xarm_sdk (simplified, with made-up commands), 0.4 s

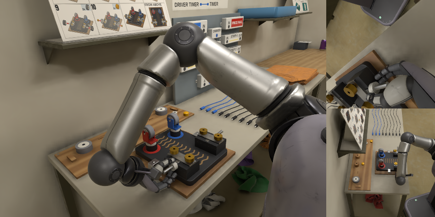R 343 -154 50, -33 -94 -3, 2 3 -100, 30, tips 13 18 105, 20 60 105, 5 60 105, -8 34 54. Base. Camera 154 268 426, 40 -82 -40, -91 -42 -5
arm.set_servo_cartesian([343.2, -154.5, 49.7, -91.9, 0.3, 160.6])
arm.set_gripper_position(315)
arm.move_thumb(12.8, 17.8, 104.8)
arm.move_index(20.0, 60.2, 105.3)
arm.move_middle(5.3, 60.4, 105.1)
arm.move_ring(-8.1, 34.2, 54.1)
base.move(0.0, 0.0, 0.0)

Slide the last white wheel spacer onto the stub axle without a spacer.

arm.set_servo_cartesian([372.0, -108.7, 58.0, -98.3, 3.6, 156.4])
arm.set_gripper_position(316)
arm.move_thumb(13.0, 17.8, 104.8)
arm.move_index(20.0, 60.7, 105.3)
arm.move_middle(5.3, 60.5, 105.0)
arm.move_ring(-8.1, 33.9, 54.8)
base.move(0.1, 0.0, 0.0)
